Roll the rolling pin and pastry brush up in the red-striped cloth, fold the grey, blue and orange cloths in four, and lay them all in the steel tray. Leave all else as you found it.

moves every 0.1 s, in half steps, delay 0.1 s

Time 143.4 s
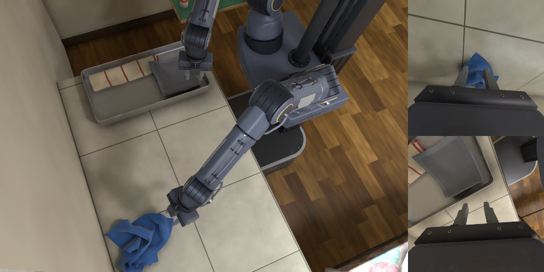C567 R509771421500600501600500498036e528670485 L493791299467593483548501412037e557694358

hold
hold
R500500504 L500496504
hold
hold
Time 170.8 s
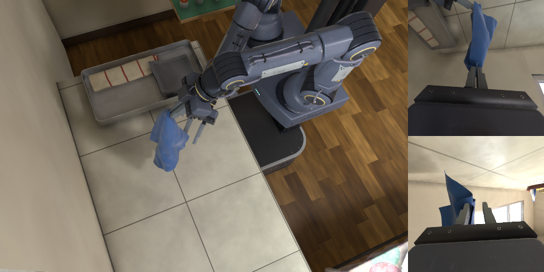C567 R504772358463537415592500460009e551682438 L493714356444582492515500401003e600659384

R496500500
R498500501
hold
hold
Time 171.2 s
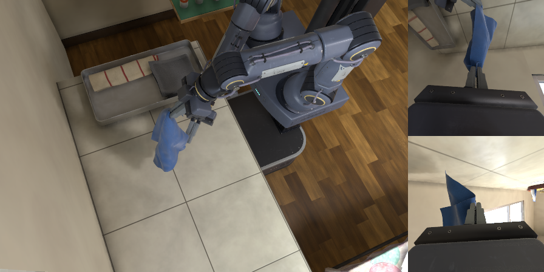C567 R503772358463538415592500460002e550682437 L493714356444582492515500401003e600659384

hold
hold
hold
hold
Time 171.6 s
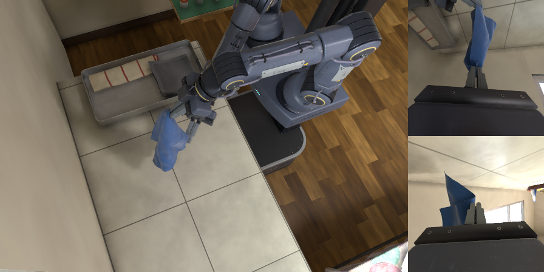C567 R503772358463538415592500460002e550682437 L493714356444582492515500401003e600659384

hold
hold
hold
hold
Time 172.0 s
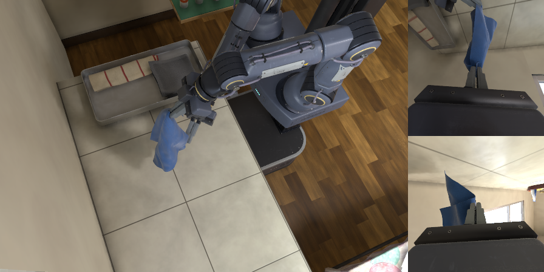C567 R503772358463538415592500460002e550682437 L493714356444582492515500401003e600659384

hold
hold
R505496517504498498500 L504502500492510497500
R512494532509494496500 L507504497487522495500
R515494539511494495500 L509504496486528493500
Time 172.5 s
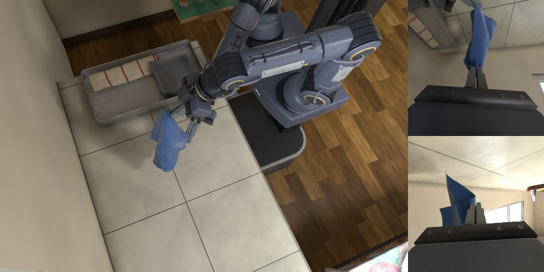C567 R504772360464539415592501461002e550680441 L493714355445583492510496401003e600659383

R513492536511494495500 L511504495486528493500
R512492534511492495500 L508504494483528492500
R512490534512492497500 L508504494483528492500
R512488532510494498500 L509506496486526493500
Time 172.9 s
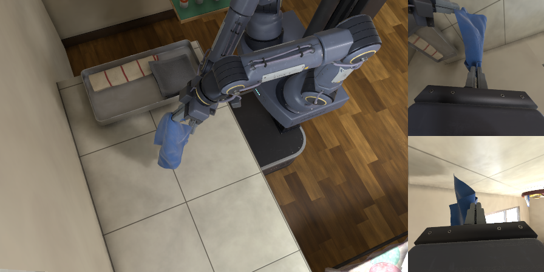C567 R507770368470548417594501466002e547674449 L495715354448585494488485402003e600660382

R512486532509494496500 L511506495486526493500
R510484533511492495500 L510506493483528492500
R509484531511492495500 L510506493484528494500
R510484528512494497500 L511506495486526493500
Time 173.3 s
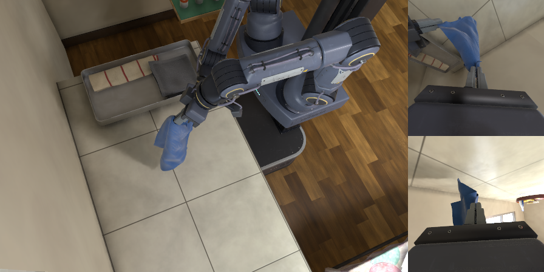C567 R508768375476555420596501471002e545669460 L496717352452587494467476409003e599660380

R511484526512494497500 L512506493486526493500
R509482526511492495500e475490554 L510506493483528492500
R507484527511492495500e464494563 L510506493483528492500
R510486524511492495500e448504571 L511508495486528493500
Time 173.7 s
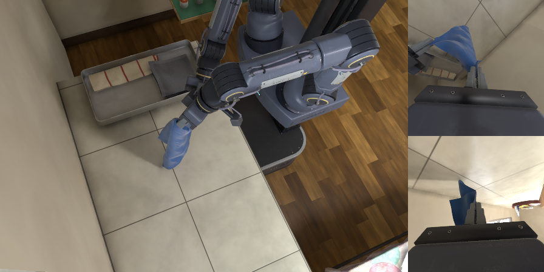C567 R510764380481562424597500476002e540666471 L498719350455589494448469421003e599660379

R507482521511492495500e436516578 L512508493486526493500
R502478519512494497500e426526582 L512506493489524494500
R499478518511496500500e431534571 L509506496491524495500
R505480517513494499500e446532556 L509506496493524494500
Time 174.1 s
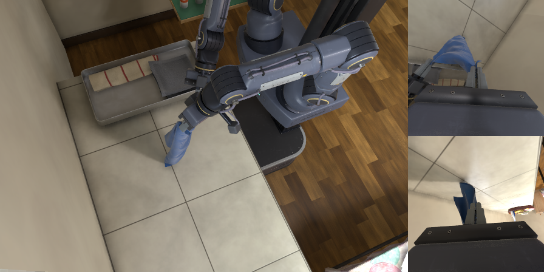C567 R511761384486569429598500480002e527671487 L501721348459591494432465436003e599661378

R507478517514494498500 L512508493493526494500
R507474517516494497500 L512508493491530495500
R506470519516492497500 L515510494491530495500
R504468520516492497500 L515510494491530493500
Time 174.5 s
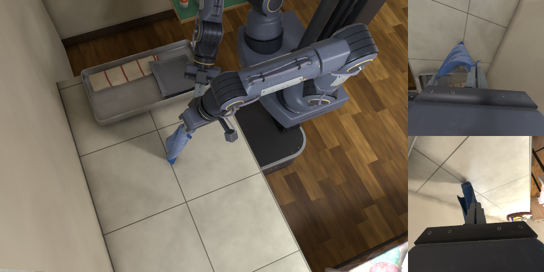C567 R511755388489577437599501484002e521675496 L503723347462592497419465454003e598661376

R504468520517494499500 L513510494491530493500
R505466517519494498500 L512512493491530495500
R505464515516494497500 L516512491491530495500e493502499
R503462516516494497500 L516512491491530493500
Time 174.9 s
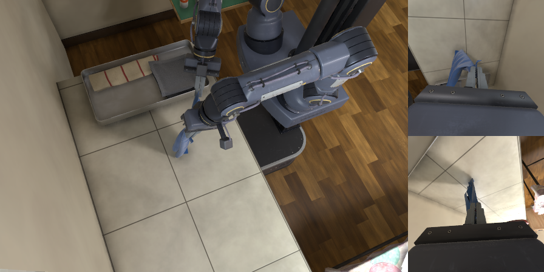C567 R512748392493585447599501489002e521675498 L505726345465594499409466475003e598662375

R501460517517494499500 L515512494491530493500
R503458516517494499500 L514512492491530495500
R504458514518494497500 L516514491493530494500
R502456514518494497500 L518514492492528492500
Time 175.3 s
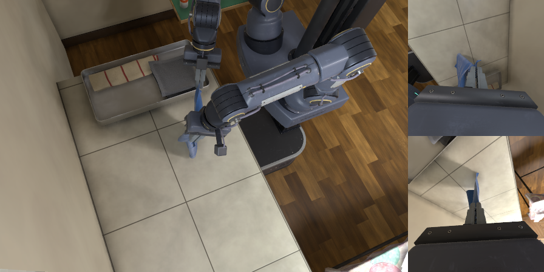C567 R512740396497591458600501494002e522674496 L508729343470595500405470499003e597663374

R501456513517494499500 L517512493491528493500
R500462511513496499500 L513510494491524495500
R502482506506498499500 L507504497497512497500
hold
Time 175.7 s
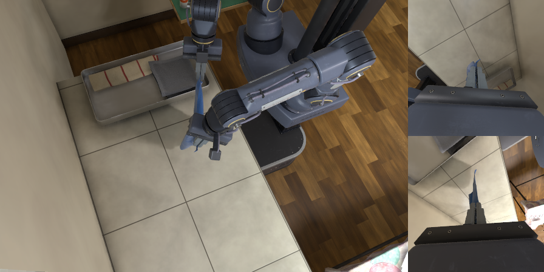C567 R512731398500595468600499497001e522674494 L511731341474597500405475519003e597663373

R501498502
hold
hold
hold
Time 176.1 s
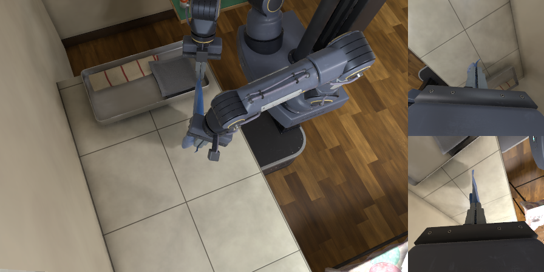C567 R512731398500595469600499497001e522674494 L511731341474597500405475519003e597663373

hold
hold
hold
hold
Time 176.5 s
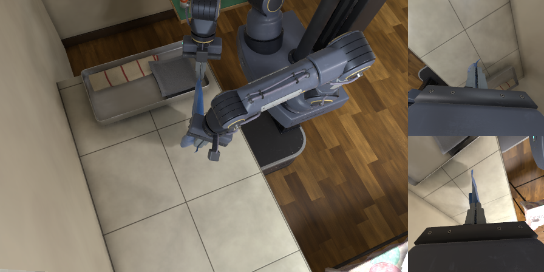C567 R512731398500595469600500497001e523674494 L511731341474597500405475519003e597663373

hold
hold
hold
hold
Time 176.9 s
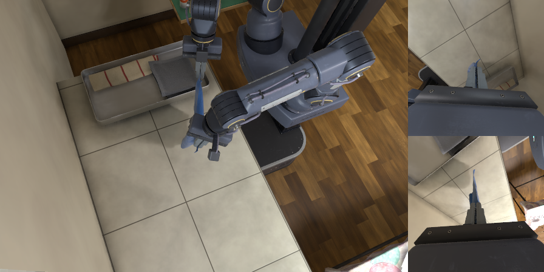C567 R512731398500595469600500497001e523674494 L511731341474597500405475519003e597663373

hold
hold
hold
hold
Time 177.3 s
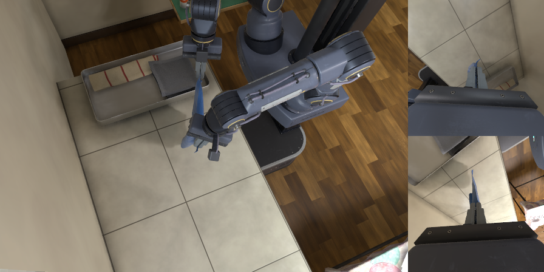C567 R512731398500595469600500497001e523674494 L511731341474597500405475519003e597663373

hold
hold
hold
hold
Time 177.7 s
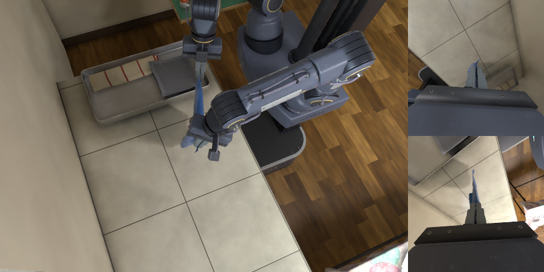C567 R512731398500595469600500497001e523674494 L511731341474597500405475519003e597663373

R501500502500496500500 L508500503492504512500
R498500501500490500500 L514500503485506522500
R500498500500488500500 L518498501484506524500
R498498501500490500500 L518500501484506524500
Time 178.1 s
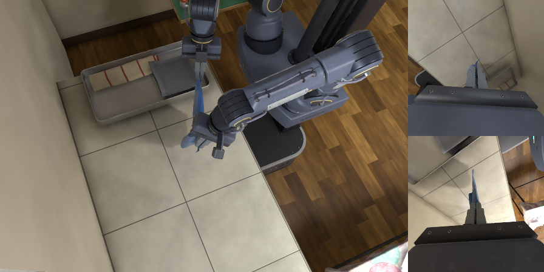C567 R512731397501595469600499502001e521674493 L513732341465593495409467524003e606661374

R496500500500490500500 L518500501482508525500
R496500502500490500500 L518498501482508525500
R498498501500490500500 L516498502484506524500
R498498501500488500500e486510497 L517500504484506524500
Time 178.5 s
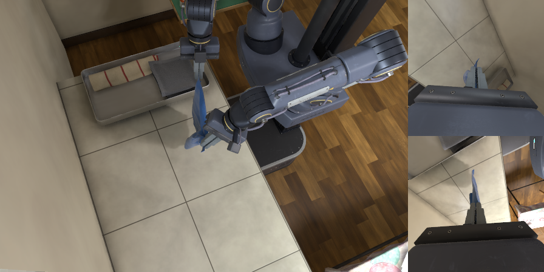C567 R511732397503595469600499509001e520676493 L516732341448584486418454533003e620661374

R498498501501488502500 L519498503484506522500
R498500501501490502500 L519498503484506524500
R498498501498490501500 L519498503484506524500
R498498501498490501500 L519498503484506524500
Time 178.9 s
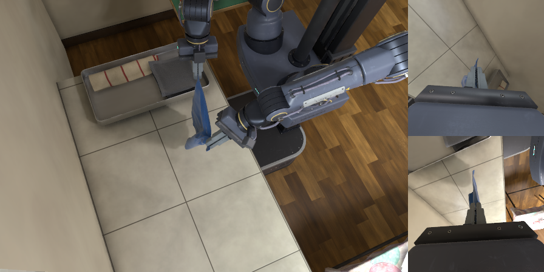C567 R510732397505595470598500517001e518677492 L520732341433571480429445543003e630662375

R498498501500490500500 L519496503484508524500
R498500501500490500500 L519498503484508522500
R498500501500488500500 L519498505484506522500
R496498502500490500500 L518496505484506522500
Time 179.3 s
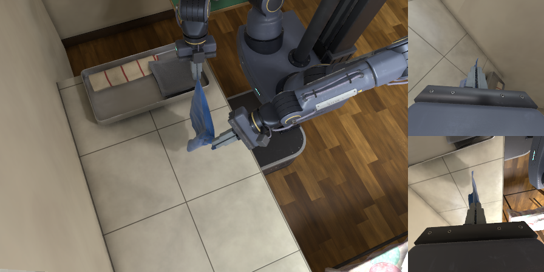C567 R509732397508595470597500525001e516679492 L523732342420555476441439554003e638664376

R499498503500494500500 L512496503489504516500
R501498502
hold
hold
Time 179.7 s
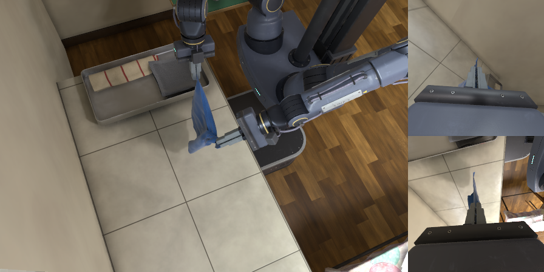C567 R509731397509595470596500529001e516679491 L525732342415546475448438559003e639664377

hold
hold
hold
hold
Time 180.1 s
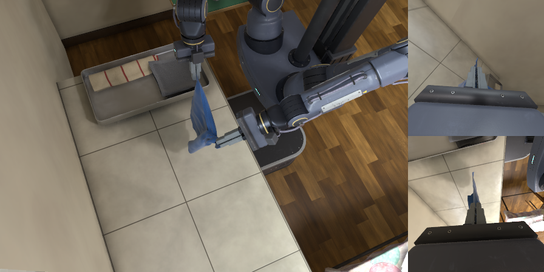C567 R509731397509595471596500529001e516679491 L525732342415547475448438559003e639664377

hold
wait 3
Le494498507
hold
Le493496509
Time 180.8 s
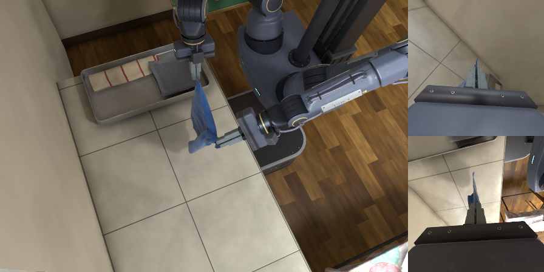C567 R509732397509595471596500529001e516679491 L525732342415547474448438559003e639664378

L502498504
Le493494509
hold
Le490494511
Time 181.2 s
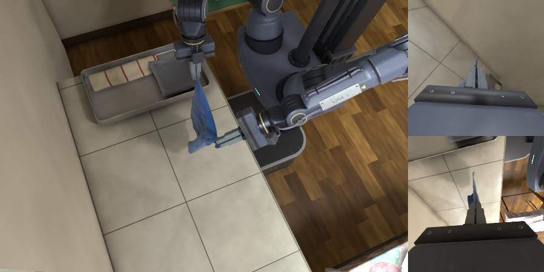C567 R509731397509595470596500529001e516679491 L525732342415547474448438559003e638663380

hold
Le490494513
hold
Le488494514
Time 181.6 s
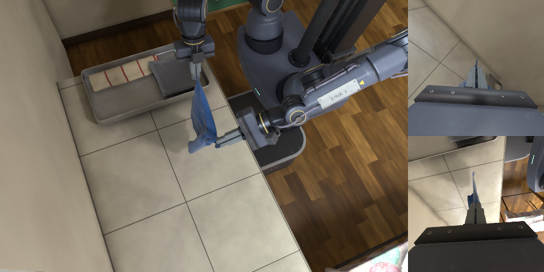C567 R509732397509595471596500529001e516679491 L525732342415547474448438559003e636662382

hold
Le487492514
hold
Le487494514
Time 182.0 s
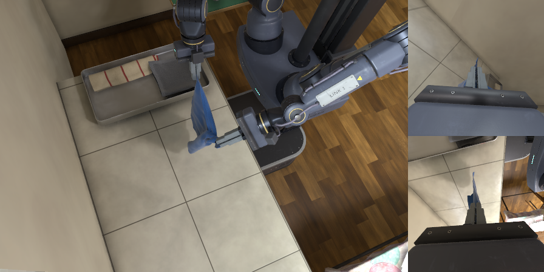C567 R509731397509595470596500529001e516679491 L525732342415547474448438559003e634661385

Le486494517
Le486494517
Le486494517
Le486494517
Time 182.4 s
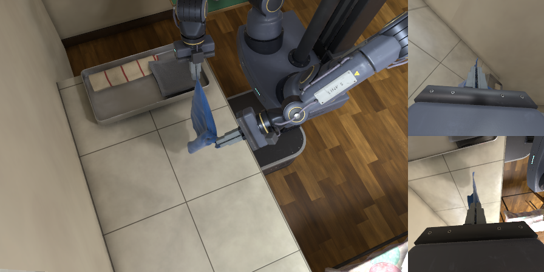C567 R509732397509595471596500529001e516679491 L525732342415547475448438559003e631659389

Le484494518
Le482494519
Le480494519
R480500493499500503500 L480498493501500497500e480498485
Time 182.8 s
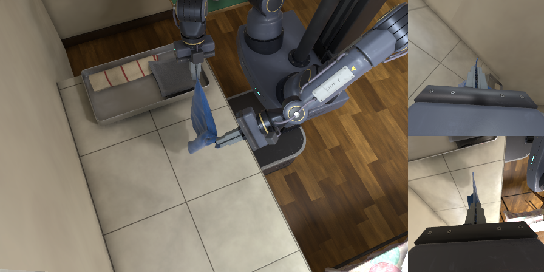C567 R509731397509595471596500529001e516679491 L525732342415547475448438559003e627658393

R442500482497500508500 L439500480502500495500e486512412
R416500471497500512500 L412502468503500492500
R412500468497500512500 L410504467503500492500
R420500471497500512500 L420500471502500490500
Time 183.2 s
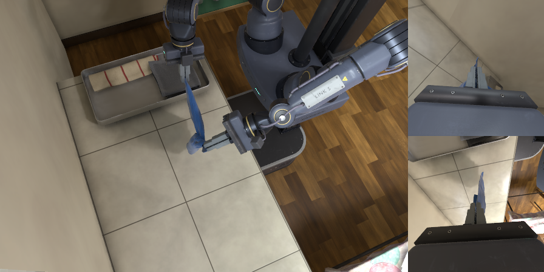C567 R495732392503595469596506529001e512684485 L511732337417551475445439557003e624664368

R426502475495500513500 L426498475502500490500
R430502478496500515500 L429500476502500490500
R434502478496500515500e485526470 L432504479502500490500
R440504482497500512500 L439504480502500490500
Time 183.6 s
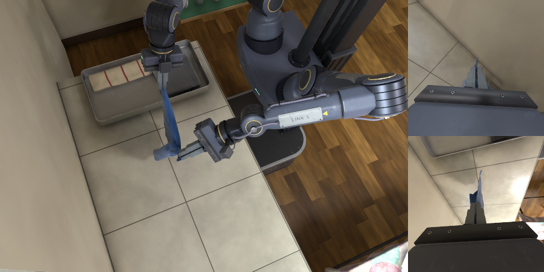C567 R479732386495594466595516528001e509688478 L495733331421557477441442556003e614676347

R447506484497500512500 L447504484502500490500
R454504485496500515500 L455504487503500492500
R460506489495500513500 L462504488501500493500
R466506493495500513500 L469504489500500491500
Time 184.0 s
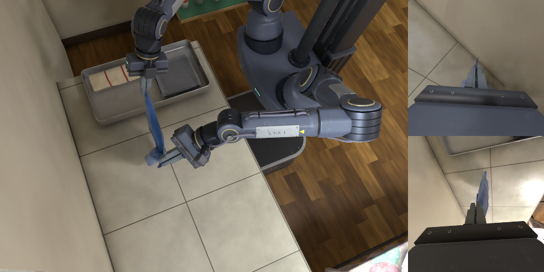C567 R468734382486592464593525528001e508692474 L483735327426563478437445555003e603684339

R473508494497500512500 L475506493502498490500
R481508495497500512500 L483508496502498490500
R488510497495500513500 L490506498503500492500
R494516501496500511500 L496512500503500492500
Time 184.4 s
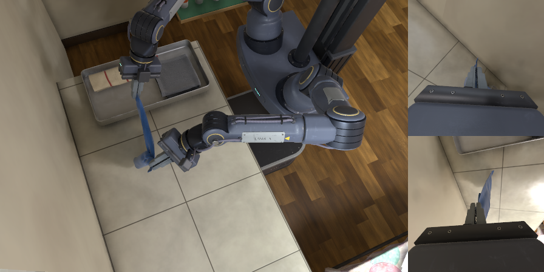C567 R462736380478590461590534527001e507692474 L478737325431569479433449553003e597688337

R499524503 L502524504502500490500
R503534503 L506536504502500488500
R509544505 L508542503503500488500
R521544508 L518544507503500488500
